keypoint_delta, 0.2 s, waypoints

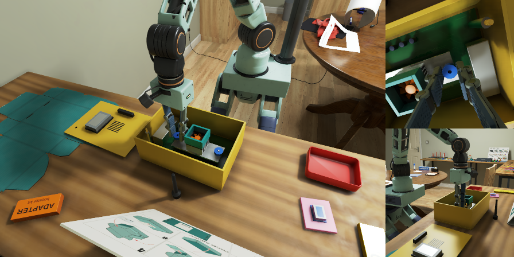R -65 478 463, -1 100 0, -86 0 51, 25. Base. Camera 545, -3 71 71, 100 4 0

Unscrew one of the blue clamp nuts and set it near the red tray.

R500496500477499513522499488 B500500500
